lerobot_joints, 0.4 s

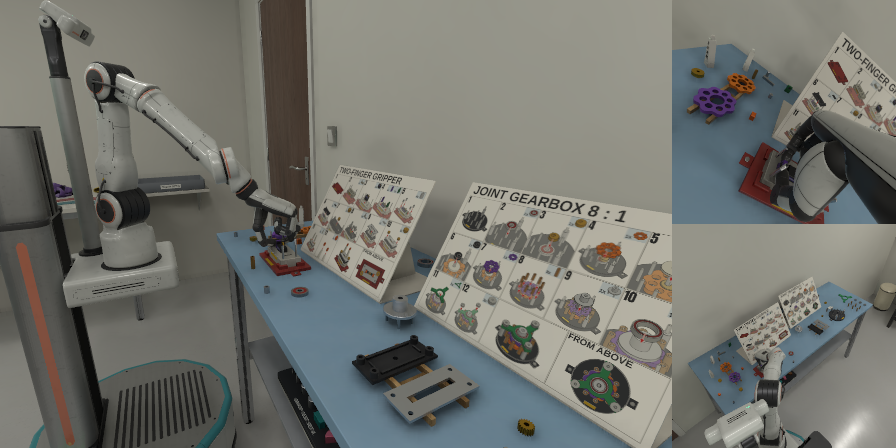R joints 46 -1 128 43 38 -93, 469 -265 38, 4 0 -100, 100 -6 4, 3, tips 25 48 154, 26 80 156, 9 64 89, -15 61 79, -31 60 72. Torso joints 417. Base. Camera 160 -1260 387, 43 86 -26, 89 -45 -1
{"j1.pos": 46.4, "j2.pos": -0.9, "j3.pos": 128.4, "j4.pos": 42.7, "j5.pos": 38.2, "j6.pos": -93.0, "grip.pos": 2, "thumb_x.pos": 24.6, "thumb_y.pos": 47.5, "thumb_z.pos": 154.1, "index_x.pos": 26.0, "index_y.pos": 80.2, "index_z.pos": 156.3, "middle_x.pos": 9.4, "middle_y.pos": 63.7, "middle_z.pos": 89.4, "ring_x.pos": -14.6, "ring_y.pos": 60.9, "ring_z.pos": 79.5, "little_x.pos": -31.3, "little_y.pos": 59.5, "little_z.pos": 72.3, "t1.pos": 417.5, "forward.pos": 0.0, "left.pos": 0.0, "turn_left.pos": 0.0}

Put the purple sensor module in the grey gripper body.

{"j1.pos": 46.4, "j2.pos": -0.5, "j3.pos": 129.0, "j4.pos": 44.2, "j5.pos": 37.3, "j6.pos": -94.2, "grip.pos": 0, "thumb_x.pos": 26.6, "thumb_y.pos": 55.3, "thumb_z.pos": 151.3, "index_x.pos": 26.9, "index_y.pos": 73.0, "index_z.pos": 153.1, "middle_x.pos": 9.5, "middle_y.pos": 63.7, "middle_z.pos": 89.3, "ring_x.pos": -14.8, "ring_y.pos": 60.8, "ring_z.pos": 79.4, "little_x.pos": -30.2, "little_y.pos": 58.6, "little_z.pos": 72.9, "t1.pos": 417.5, "forward.pos": 0.0, "left.pos": 0.0, "turn_left.pos": 0.0}
